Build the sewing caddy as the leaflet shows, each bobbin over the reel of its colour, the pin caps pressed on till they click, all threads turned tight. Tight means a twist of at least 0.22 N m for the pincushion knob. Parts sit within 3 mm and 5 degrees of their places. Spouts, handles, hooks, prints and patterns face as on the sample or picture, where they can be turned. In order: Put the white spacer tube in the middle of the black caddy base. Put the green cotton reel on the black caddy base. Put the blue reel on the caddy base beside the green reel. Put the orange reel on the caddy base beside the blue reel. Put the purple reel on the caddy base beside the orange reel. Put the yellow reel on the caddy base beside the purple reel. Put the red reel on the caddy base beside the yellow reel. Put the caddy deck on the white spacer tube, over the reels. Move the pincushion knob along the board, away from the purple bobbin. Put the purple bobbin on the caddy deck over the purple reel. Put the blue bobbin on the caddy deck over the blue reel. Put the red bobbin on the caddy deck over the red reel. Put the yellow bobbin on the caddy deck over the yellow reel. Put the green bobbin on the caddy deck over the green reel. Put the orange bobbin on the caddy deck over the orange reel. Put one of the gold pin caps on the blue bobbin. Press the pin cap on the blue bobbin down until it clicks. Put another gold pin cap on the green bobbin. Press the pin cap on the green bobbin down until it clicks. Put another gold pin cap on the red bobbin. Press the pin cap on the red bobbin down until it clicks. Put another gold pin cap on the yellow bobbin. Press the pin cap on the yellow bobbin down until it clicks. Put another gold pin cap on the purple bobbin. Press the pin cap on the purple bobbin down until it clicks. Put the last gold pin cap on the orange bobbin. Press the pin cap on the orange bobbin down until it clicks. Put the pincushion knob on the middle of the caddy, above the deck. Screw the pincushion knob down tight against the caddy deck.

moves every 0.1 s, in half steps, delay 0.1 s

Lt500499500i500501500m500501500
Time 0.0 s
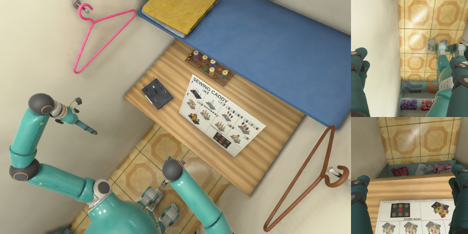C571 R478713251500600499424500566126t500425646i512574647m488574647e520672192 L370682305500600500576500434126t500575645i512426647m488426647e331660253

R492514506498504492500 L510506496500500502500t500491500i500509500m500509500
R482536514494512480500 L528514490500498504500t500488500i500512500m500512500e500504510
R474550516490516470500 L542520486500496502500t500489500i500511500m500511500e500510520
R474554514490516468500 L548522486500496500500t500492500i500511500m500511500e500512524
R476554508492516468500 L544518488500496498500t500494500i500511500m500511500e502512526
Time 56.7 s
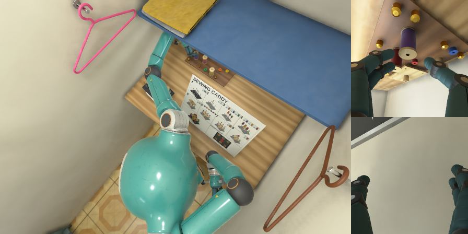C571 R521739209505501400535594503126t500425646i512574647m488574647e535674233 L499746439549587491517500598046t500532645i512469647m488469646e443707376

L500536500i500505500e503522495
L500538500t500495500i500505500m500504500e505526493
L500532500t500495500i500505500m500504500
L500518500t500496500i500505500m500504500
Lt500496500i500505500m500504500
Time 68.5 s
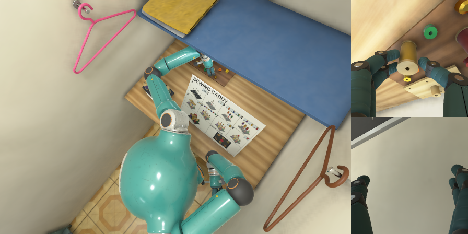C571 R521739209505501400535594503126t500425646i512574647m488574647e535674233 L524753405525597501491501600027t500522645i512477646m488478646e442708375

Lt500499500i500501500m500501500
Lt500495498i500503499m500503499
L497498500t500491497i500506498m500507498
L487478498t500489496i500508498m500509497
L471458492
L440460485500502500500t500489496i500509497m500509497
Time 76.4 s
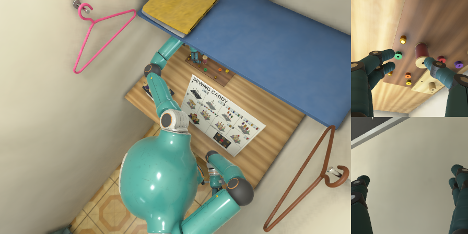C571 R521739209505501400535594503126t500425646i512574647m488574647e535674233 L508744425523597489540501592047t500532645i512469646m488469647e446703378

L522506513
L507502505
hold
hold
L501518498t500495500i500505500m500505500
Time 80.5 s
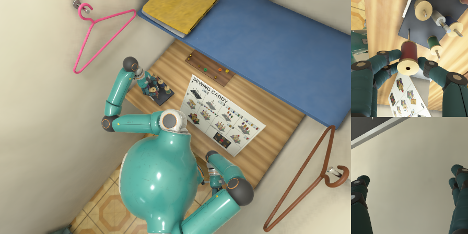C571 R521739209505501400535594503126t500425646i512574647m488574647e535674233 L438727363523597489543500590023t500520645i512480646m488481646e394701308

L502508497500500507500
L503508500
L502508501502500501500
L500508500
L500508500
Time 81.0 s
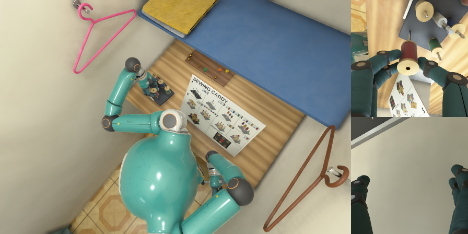C571 R521739209505501400535594503126t500425646i512574647m488574647e535674233 L439729362520597489543501590023t500520645i512480646m488481646e394701309

L500508500
L500508500
L500506500
hold
hold
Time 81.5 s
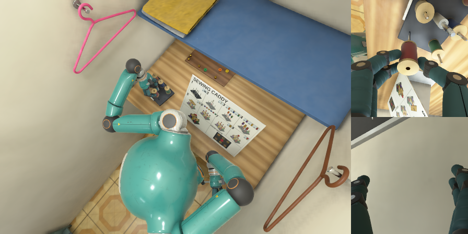C571 R521739209505501400535594503126t500425646i512574647m488574647e535674233 L439731362520597489543501590023t500520645i512480646m488481646e394703308

hold
L500534500
L500568500
L501574498
L500562500
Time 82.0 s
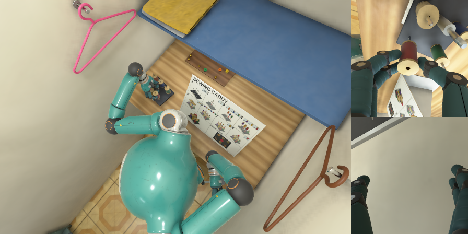C571 R521739209505501400535594503126t500425646i512574647m488574647e535674233 L438741362520597489543501590023t500520645i512480646m488481646e395707306

L500550500
L500536500
L500518500
L500506500e503510500
hold
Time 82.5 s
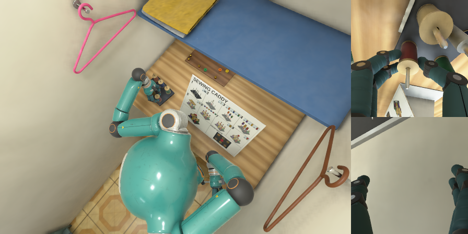C571 R521739209505501400535594503126t500425646i512574647m488574647e535674233 L438751362520597489543501590023t500520645i512480646m488481646e397714304

hold
L500498500t500493498i500507498m500505499
Lt500497499i500502499m500502499
L500496500t500501500i500499500m500499500
Lt500502500i500498500m500498500
L500496500t500503500i500497500m500497500
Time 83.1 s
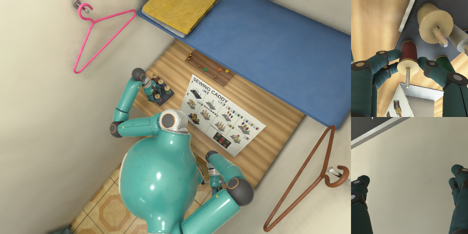C571 R521739209505501400535594503126t500425646i512574647m488574647e535674233 L438750362520597489543501590025t500521645i512478647m488480646e398715304

L500492500t500504500i500496500m500496500
L502470501500498500500t500506500i500495500m500493500
L510450500502496501500t500505500
L547460492500490503500
L585484486501484506500e500498542
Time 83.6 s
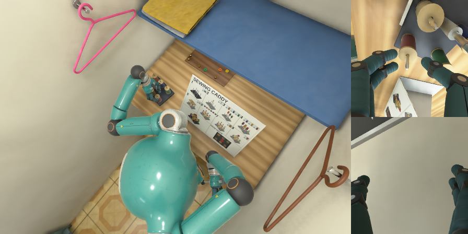C571 R521739209505501400535594503126t500425646i512574647m488574647e535674233 L440743362519598491540501592038t500528646i512473647m488473646e396711305

L604500502501482506500e511508576
L603508523502482504500e519506599
L596510545502480504500e529504613
L590508560501480506500e541500623
L584506571501480506500e544480619
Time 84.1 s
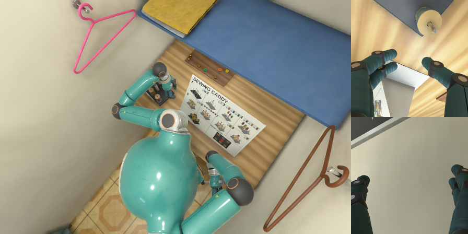C571 R521739209505501400535594503126t500425646i512574647m488574647e535674233 L465743366515599495526501597039t500529646i512472647m488472646e400711327

L578506577501480506500e547458608
L575506577501480506500
L573504580504480505500
L572506582504480505500
L572506582501482506500
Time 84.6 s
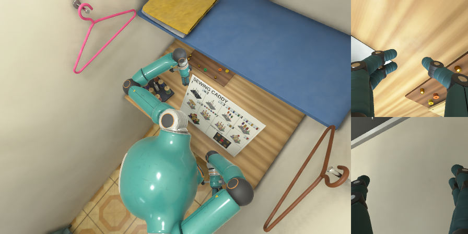C571 R521739209505501400535594503126t500425646i512574647m488574647e535674233 L488745390510600498505501600039t500529646i512472647m488472646e415704357

L572506582501482506500
L572506582501480506500
L571506584501480506500
L568508584501482506500
L566508583501482506500
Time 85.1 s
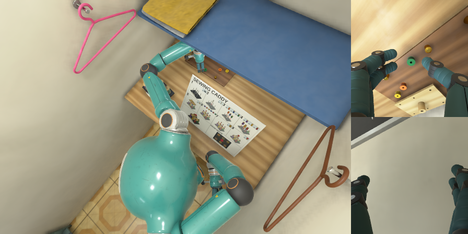C571 R521739209505501400535594503126t500425646i512574647m488574647e535674233 L508747412504600499487502599039t500529646i512472647m488472646e439700375

L563506578501482506500
L553504564502486504500
L538504546502490504500
L519502525502494501500
hold
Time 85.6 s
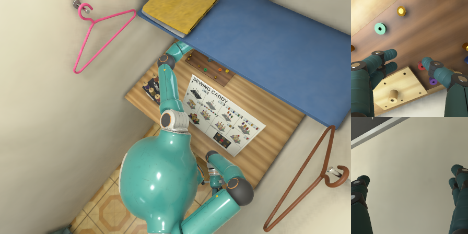C571 R521739209505501400535594503126t500425646i512574647m488574647e535674233 L522749429499600499474501597039t500529646i512472647m488472646e463695383

hold
hold
hold
B497505500
B492513500
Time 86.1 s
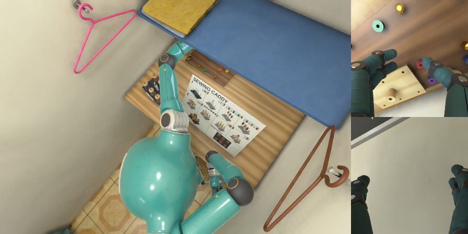C571 R521739209505501400535594503126t500425646i512574647m488574647e535674233 L522749430500600500474500597039t500529646i512472647m488472646e464695384

B487522500
B483526500
B483527500
B486523500
B490515500
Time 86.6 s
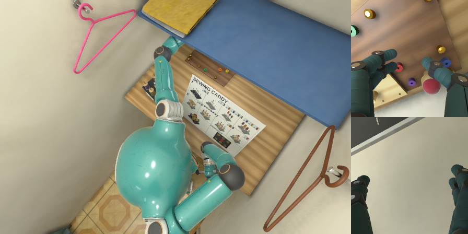C571 R515739223505501400535594502126t500425646i512574647m488574647e529674245 L515749443500600500474500597039t500529646i512472647m488472646e458695395

B496506500
hold
hold
hold
hold
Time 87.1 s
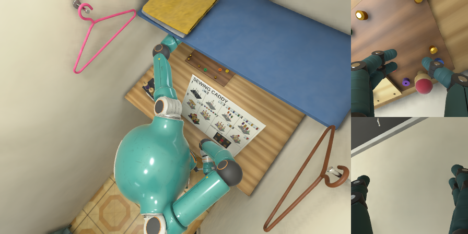C571 R514739225505501400535594503126t500425646i512574647m488574647e527674249 L514749445500600500474500597039t500529646i512472647m488472646e456695400

hold
hold
hold
hold
Le502522497
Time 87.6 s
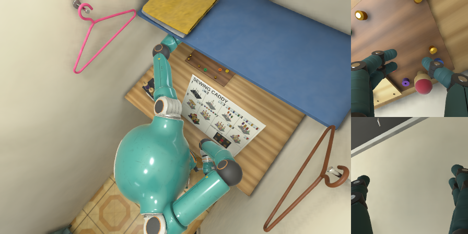C571 R514739225505501400535594503126t500425646i512574647m488574647e527674249 L514749446500600500474500597039t500529646i512472647m488472646e456695399

Le508534499
L500500500
Le503510500
hold
hold
